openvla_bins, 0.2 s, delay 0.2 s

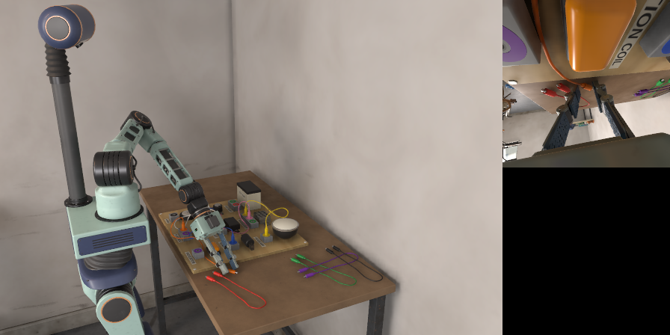R -76 325 1568, 47 84 -25, 75 -24 62, 30. Base. Camera 873, -1 -94 -35

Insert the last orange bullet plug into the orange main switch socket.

128 128 128 128 128 129 1 128 128 128
